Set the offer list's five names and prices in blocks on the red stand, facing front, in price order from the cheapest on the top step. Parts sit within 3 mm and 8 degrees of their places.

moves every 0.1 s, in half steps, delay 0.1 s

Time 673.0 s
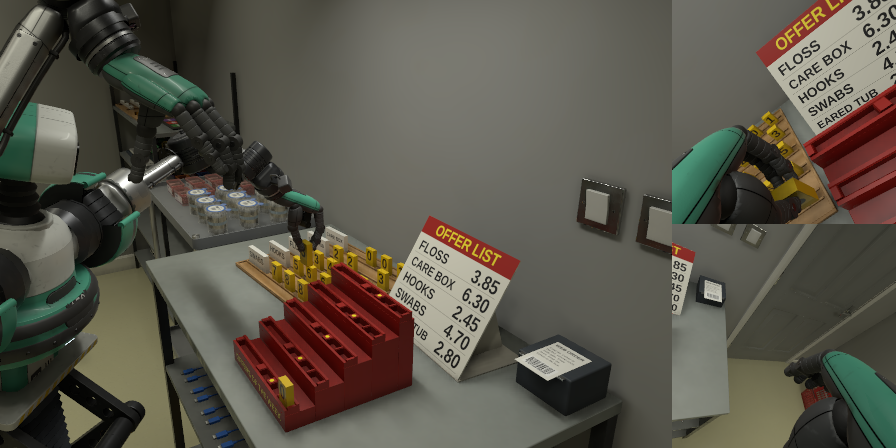C520 R454539407499600500599500487096t515488623i521606624m504606625r487607622l472604602e393556372 L480611526501600500414501448009t515465625i523442626m506441625r490457555l478458551e414569586

L475512390498504501500e550472437
L478518391e551476430
L480522392498502501500e549478422
L483528393498502501500e547482416
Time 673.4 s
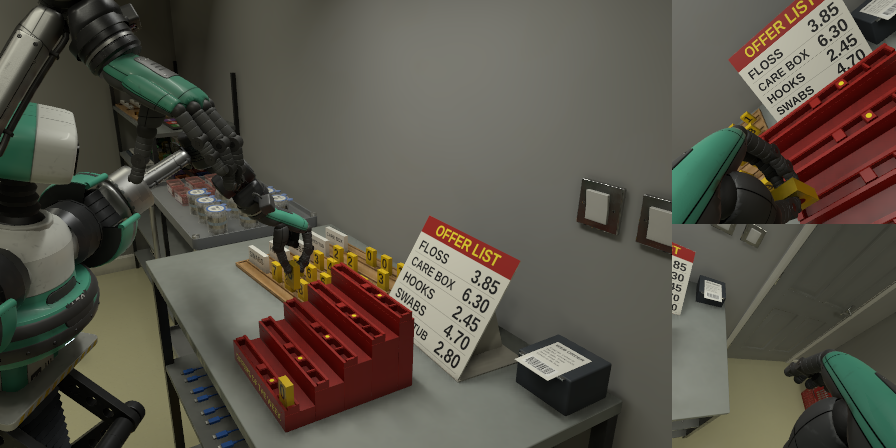C520 R454539407499600500599500487096t515488623i521606624m504606625r487607622l472604602e393556372 L475614503501600499413500450009t515465625i523442626m506441625r490457555l478458551e424563571

L484532395498504501500e544492415
L484536395e541498412
L485542397e537504405
L489546401e533512405
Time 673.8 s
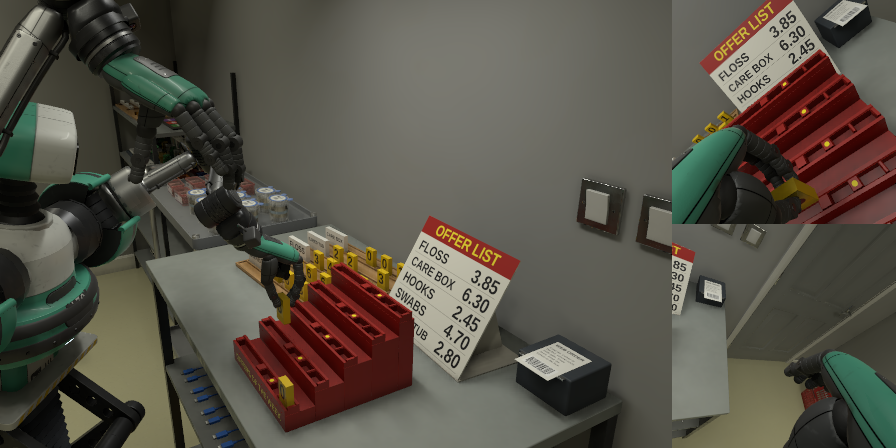C520 R454539407499600500599500487096t515488623i521606624m504606625r487607622l472604602e393556372 L471622481500600499413500451009t515465625i523442626m506441625r490457555l478458551e433563552

L492550409499502498500e525516413
L496548427
L499544445
L499538470
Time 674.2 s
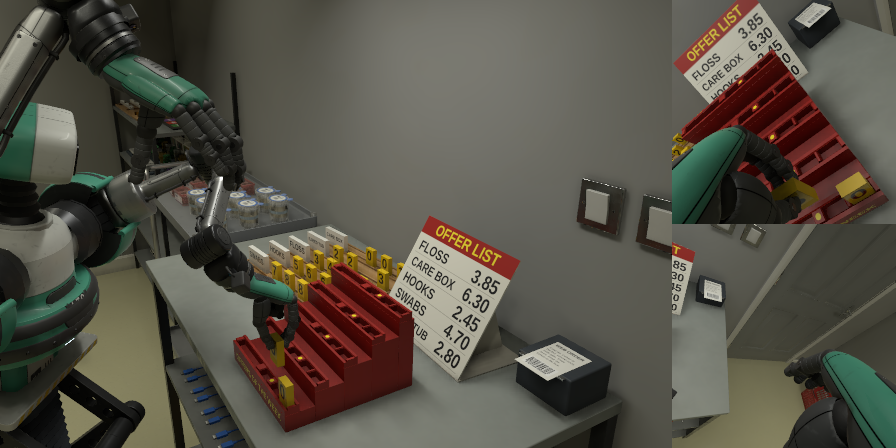C520 R454540407499600500599501487096t515488623i521606624m504606625r487607622l472604602e393556372 L471632465500600499412500452009t515465625i523442626m506441625r490457555l478458551e437567535

L499528485
L500514496
L499504498
hold
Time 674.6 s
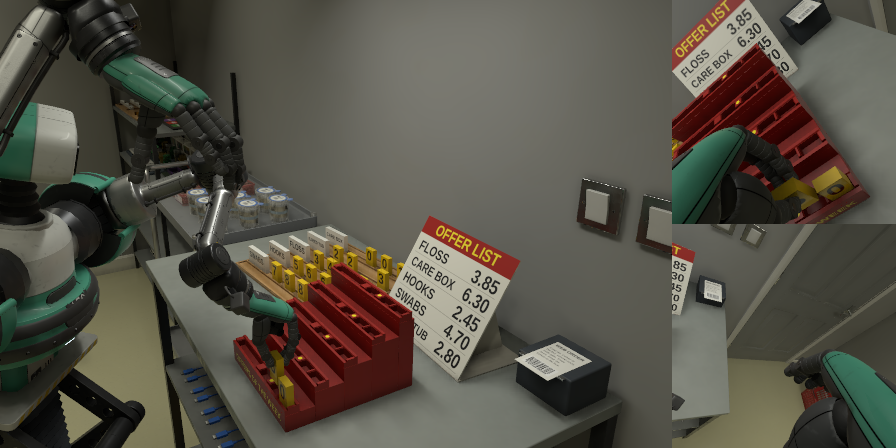C520 R454539407499600500599500487096t515488623i521606624m504606625r487607622l472604602e393556372 L471636463501600499412500452009t515465625i523442626m506441625r490457555l478458551e438569533

hold
L500506500
L500514500
L500520500
L500520500
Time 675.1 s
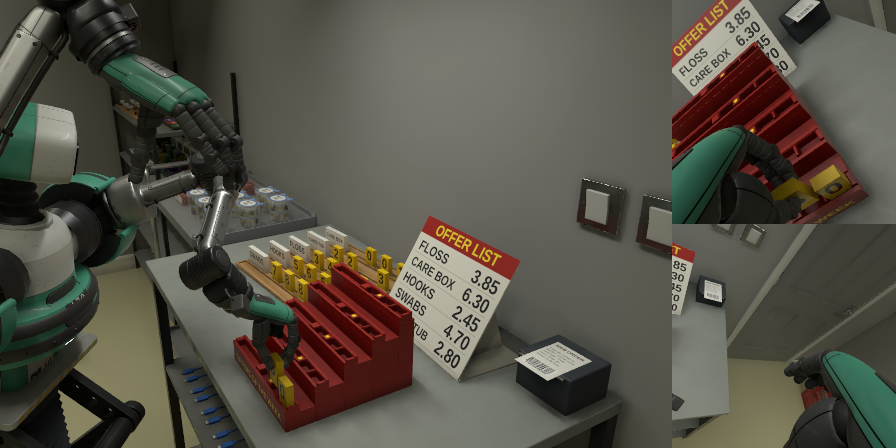C520 R454539407499600500599500487096t515488623i521606624m504606625r487607622l472604602e393556372 L471638462501600499412500452009t515465625i523442626m506441625r490457555l478458551e439570533

L498520501
L498518501
L498514501
L500510500
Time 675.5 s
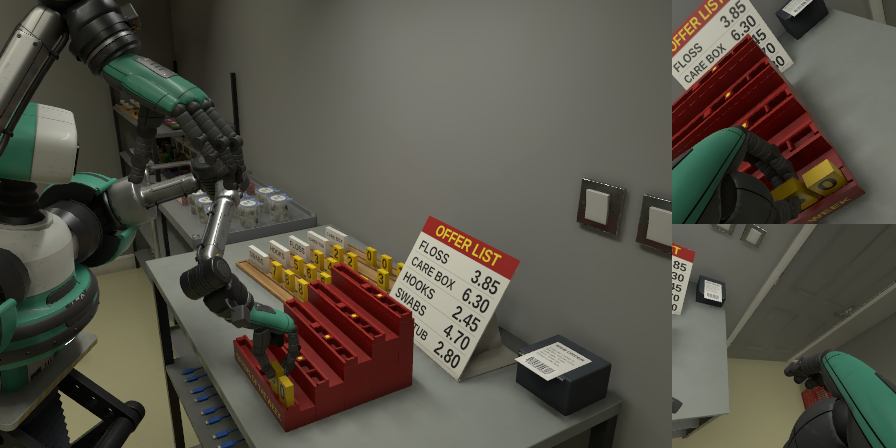C520 R454539407499600500599501487096t515488623i521606624m504606625r487607622l472604602e393556372 L471642463501600499412500452009t515465625i523442626m506441625r490457555l478458551e439572532

L500504500499500498500
hold
L500500500
hold
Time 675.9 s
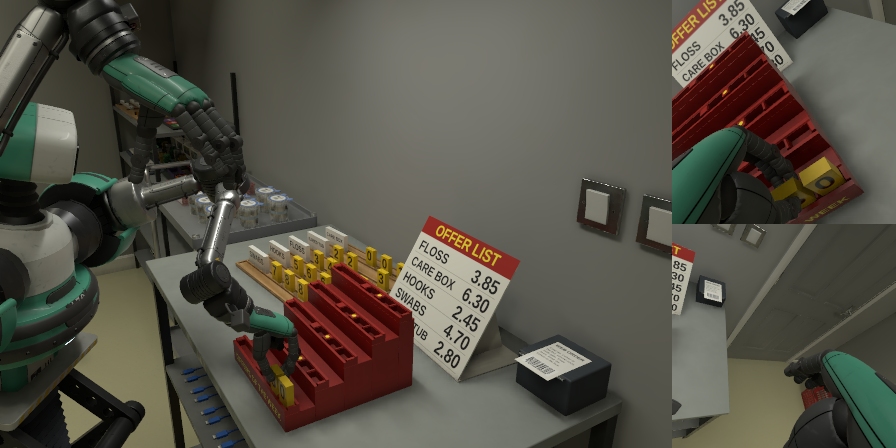C520 R454539407499600500599500487096t515488623i521606624m504606625r487607622l472604602e393556372 L471643463501600499412501452009t515465625i523442626m506441625r490457555l478458551e439572532

Lt502489496i500505498m499505497
Lt501496499i500502499m500502499
L500502500t500501500i500499500m500499500
Lt500501500i499499500m500499500
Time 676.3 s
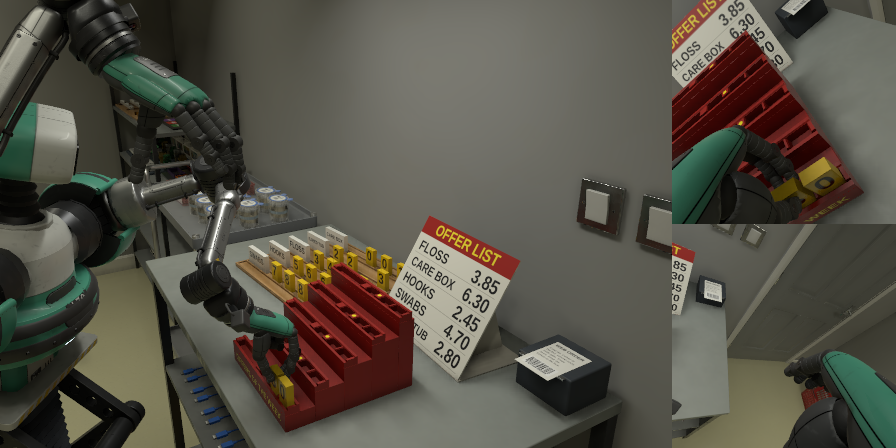C520 R454539407499600500599500487096t515488623i521606624m504606625r487607622l472604602e393556372 L471643462501600499412501452012t515467625i524440626m506440625r490457555l478458551e439572532

Lt500501500i499498500m500498500
Lt500502500i500497500m500497500
L500496500t500505500i500494500m500494500r500501501l500501501
L498484501t500509500i500491500m500491500r500501502
L498472501r500502506l501502505e494482501
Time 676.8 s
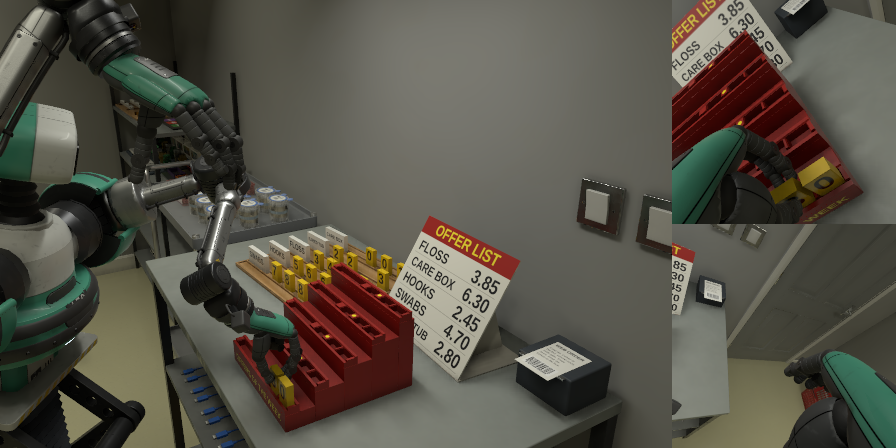C520 R454540407499600500599501487096t515488623i521606624m504606625r487607622l472604602e393556372 L471643462501600499412500452021t515471625i523436626m506435625r490457556l478459551e439572532

L499462503r500501504l501501504
L501458506r500501506l501501506
L505462524r500501505
L506472546l501501503
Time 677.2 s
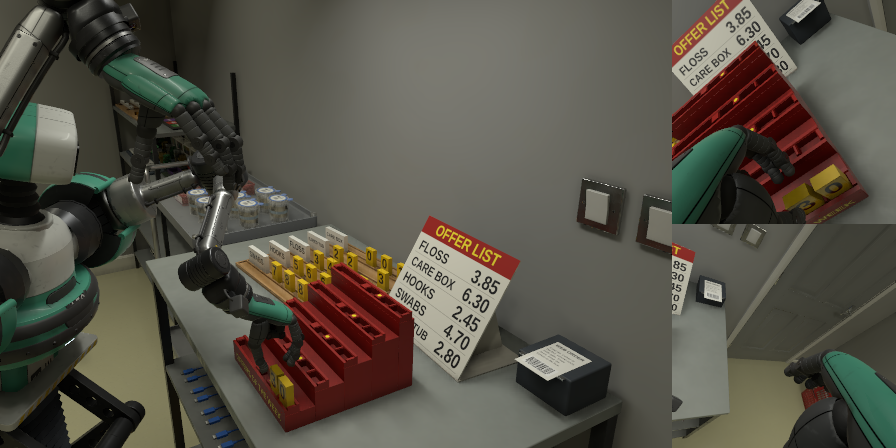C520 R454539407499600500599501487096t515488623i521606624m504606625r487607622l472604602e393556372 L471635463501600499412501452032t515477625i523430626m506430625r490459563l479460557e438568535

L511476570l500500502
L513476589r500500501l500500501e481486582
L514476601501498502500e473486592
L514474604e467492590
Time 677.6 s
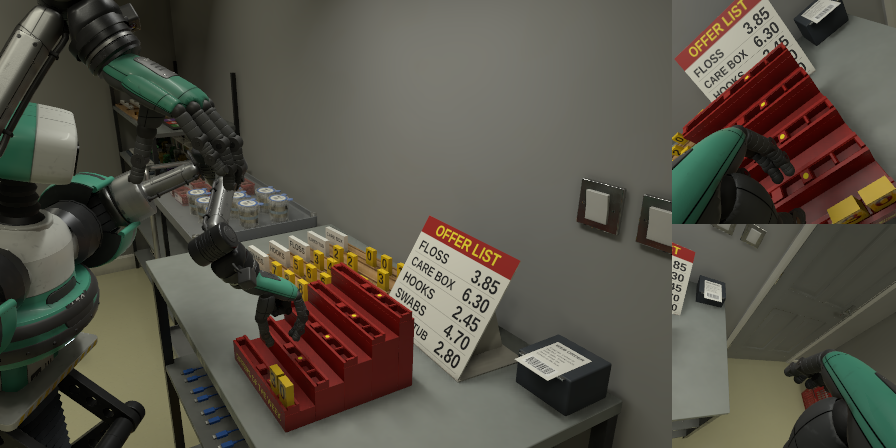C520 R454539407499600500599501487096t515488623i521606624m504606625r487607622l472604602e393556372 L473630479501600498412501452033t515477625i523430626m506430625r490460566l479461559e434565552

L514474604503496501500e463500595
L514474604502496499500e458504588
L514474606e450506587
L514478606500496500500
